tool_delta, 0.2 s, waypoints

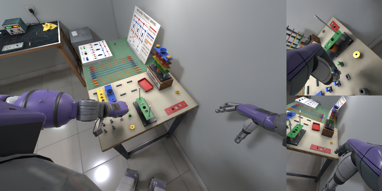R 322 404 153, -17 98 -3, -16 0 99, 96, tips 15 -12 123, 21 106 124, 4 106 125, -13 107 122. L -118 536 254, -14 97 21, -90 -3 -44, 2, tips 15 -35 124, 16 -58 126, 7 -45 63, -10 -43 56. Base. Camera 605, 0 82 58, 100 0 0

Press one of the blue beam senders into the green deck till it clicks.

R500500500t500500500i500500500r500500500 L501504526500500500498t501484494i503519493m500500500r500500500 B500500500
